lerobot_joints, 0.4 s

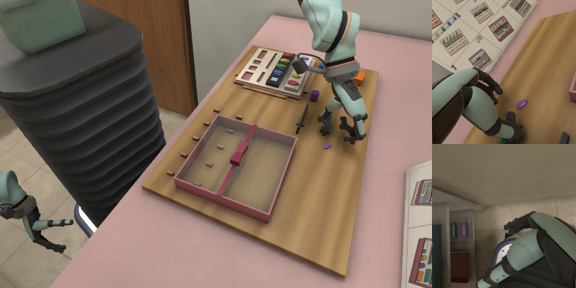R joints -27 13 -19 64 -143 1 -79, 136 -236 551, 67 57 -47, -5 -60 -80, 81, tips 13 -10 103, 18 89 104, 3 90 105. L joints 53 56 -72 75 78 -33 36, 569 277 842, -4 -16 -99, -98 20 1, 22, tips 14 -16 91, 13 -64 92, 5 -37 62. Torso joints 314. Base. Camera 661 -176 1255, -47 48 -74, 74 68 -2
{"right_j1.pos": -27.4, "right_j2.pos": 12.8, "right_j3.pos": -19.4, "right_j4.pos": 64.1, "right_j5.pos": -142.7, "right_j6.pos": 0.8, "right_j7.pos": -78.5, "right_grip.pos": 100, "right_thumb_x.pos": 12.7, "right_thumb_y.pos": -10.5, "right_thumb_z.pos": 103.3, "right_index_x.pos": 17.8, "right_index_y.pos": 89.1, "right_index_z.pos": 104.2, "right_middle_x.pos": 3.4, "right_middle_y.pos": 89.7, "right_middle_z.pos": 105.3, "left_j1.pos": 53.4, "left_j2.pos": 56.1, "left_j3.pos": -71.6, "left_j4.pos": 74.8, "left_j5.pos": 77.8, "left_j6.pos": -32.6, "left_j7.pos": 36.2, "left_grip.pos": 27, "left_thumb_x.pos": 13.6, "left_thumb_y.pos": -15.9, "left_thumb_z.pos": 90.7, "left_index_x.pos": 13.4, "left_index_y.pos": -63.8, "left_index_z.pos": 91.5, "left_middle_x.pos": 5.2, "left_middle_y.pos": -36.9, "left_middle_z.pos": 62.4, "t1.pos": 314.0, "forward.pos": 0.0, "left.pos": 0.0, "turn_left.pos": 0.0}

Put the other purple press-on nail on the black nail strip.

{"right_j1.pos": -27.4, "right_j2.pos": 12.8, "right_j3.pos": -19.4, "right_j4.pos": 64.1, "right_j5.pos": -142.7, "right_j6.pos": 0.8, "right_j7.pos": -78.6, "right_grip.pos": 100, "right_thumb_x.pos": 12.6, "right_thumb_y.pos": -10.3, "right_thumb_z.pos": 103.3, "right_index_x.pos": 17.8, "right_index_y.pos": 89.0, "right_index_z.pos": 104.3, "right_middle_x.pos": 3.4, "right_middle_y.pos": 89.6, "right_middle_z.pos": 105.3, "left_j1.pos": 53.3, "left_j2.pos": 55.6, "left_j3.pos": -71.3, "left_j4.pos": 72.3, "left_j5.pos": 85.9, "left_j6.pos": -31.0, "left_j7.pos": 26.5, "left_grip.pos": 23, "left_thumb_x.pos": 13.4, "left_thumb_y.pos": -17.0, "left_thumb_z.pos": 90.6, "left_index_x.pos": 13.9, "left_index_y.pos": -56.6, "left_index_z.pos": 91.7, "left_middle_x.pos": 5.2, "left_middle_y.pos": -36.8, "left_middle_z.pos": 62.5, "t1.pos": 314.0, "forward.pos": 0.0, "left.pos": 0.0, "turn_left.pos": 0.0}
